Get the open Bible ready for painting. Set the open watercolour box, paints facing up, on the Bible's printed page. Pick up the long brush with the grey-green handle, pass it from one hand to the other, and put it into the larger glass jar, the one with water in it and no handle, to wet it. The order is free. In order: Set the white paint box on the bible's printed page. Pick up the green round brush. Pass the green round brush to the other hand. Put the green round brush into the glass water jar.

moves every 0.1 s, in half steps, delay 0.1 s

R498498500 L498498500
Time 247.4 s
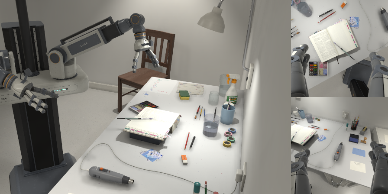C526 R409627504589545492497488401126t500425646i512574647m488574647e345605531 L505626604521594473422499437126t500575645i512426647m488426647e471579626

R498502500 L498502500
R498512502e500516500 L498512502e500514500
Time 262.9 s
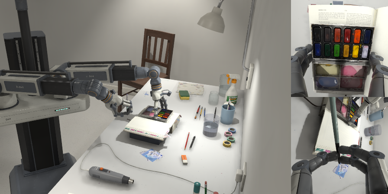C526 R484678578564570531575435491000t500489629i512506630m488507631e421639567 L529700619520598493460501408121t500574646i512436647m488436647e492642628

L498496500t500490504
hold
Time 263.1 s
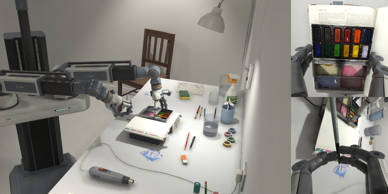C526 R484679578564570531575435491000t500489629i512506630m488507631e421640567 L529699619519598493460501408121t500574646i512436647m488436647e492642628

Rt500505498m500494496
hold
L498498500t500490503
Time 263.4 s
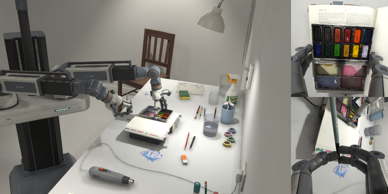C526 R484678578564570531575435491000t500489629i512506630m488507630e421640567 L529699619519598493460501408121t500575646i512436647m488436647e492642628

Lt500492503i500507502m500505502
Lt500496501i500500501m500499501
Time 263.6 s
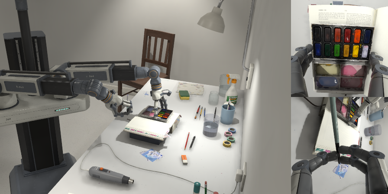C526 R484678578564570531575435491000t500489629i512506630m488507630e421640567 L529699619519598493460501408121t500575646i512436647m488436647e492642628

Lt500499500i500498501m500498501
Lt500501499i500495500m500493499
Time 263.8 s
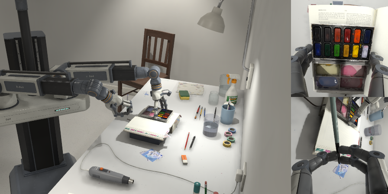C526 R484678578564570531575435491000t500489629i512506630m488507630e421640567 L529699619519598493460501408122t500575646i512435647m488435648e492642628

Lt500501500m500493499
Li500494499m500494499
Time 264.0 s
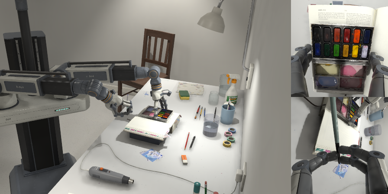C526 R484678578564570531575435491000t500489629i512506630m488507630e421640567 L529699619519598493460501408125t500575645i512432648m488432648e492642628

hold
hold
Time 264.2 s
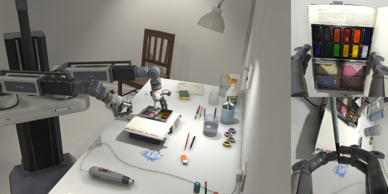C526 R484678578564570531575435491000t500489629i512506630m488507630e421640567 L529699619519598493460501408126t500576645i512429647m488427647e492642628

R500496498498496496500 L496494496t500499500
R504496496495490492500 L495492490
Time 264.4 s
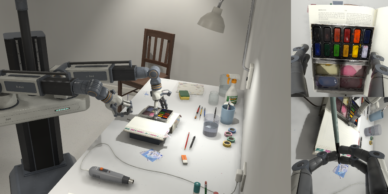C526 R484678578564570531575435491000t500489629i512506630m488507630e421640567 L529699619519598493460501408126t500576645i512426647m488426647e492642628

R510494495493486487500 L495486492
R515492491489480483500 L494478498
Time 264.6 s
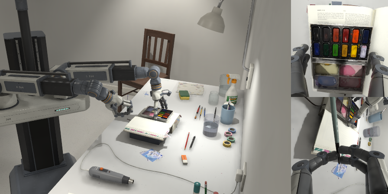C526 R485678577565569532574433495000t500489629i512506630m488507630e421640566 L528699618519598493460501408126t500575646i512426647m488426647e492642627

R515490491487476481500 L494466502
R517492491488474479500 L494456502t500496500i500504500m500504500
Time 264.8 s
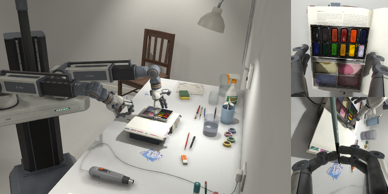C526 R486678577567566535570428503000t500489629i512506630m488507630e422641564 L528697618519598493460501408126t500575646i512426647m488426647e492640627

R519492491486474477500 L494448500500502502500t500488500i500512500m500512500
R519492489486474477500 L490442495498504502500t500488500i500512500m500512500
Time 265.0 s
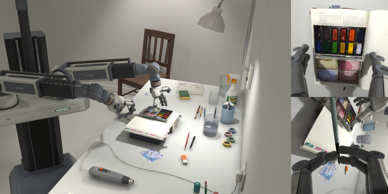C526 R489677576568563538563424513000t500489629i512506630m488507630e424642562 L527693618520598493460501408126t500574646i512427647m488427647e491637627

R519490489486472479500 L481444487492506503500t500490500i500511500m500511500
R519490489486472479500 L472450478488510505500t500493500i500511500m500511500
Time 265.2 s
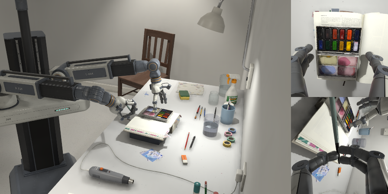C526 R491676575569559542555419523000t500489629i512506630m488507630e425643559 L527687618519598492459500409110t500564646i512437647m488437647e491632627

R519490489488474477500 L466462471485514507500t500495500i500511500m500511500
R519490489488474477500 L464474467483516509500t500495500i500511500m500511500
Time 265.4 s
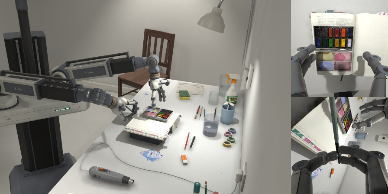C526 R493675574569556546545417533000t500489629i512506630m488507630e428644556 L524682615517598487456496410100t500560646i512443647m488442647e490628627

R519492489486474477500 L465482465481516509500t500494500i500511498m500511498
R519492489486474479500 L467484465481516509500t500493499i500511493m500511493
